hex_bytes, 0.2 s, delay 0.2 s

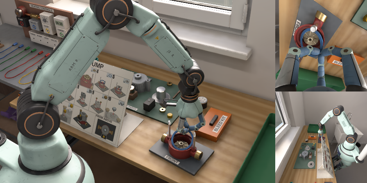R 129 851 899, -1 100 0, 65 0 76, 5, tips 0 -12 134, 8 5 131, -8 5 131. Base. Camera 936, -4 59 80, 100 7 0

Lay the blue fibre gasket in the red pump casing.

8047FD804800800800FFF800800800800800800800800800800800800
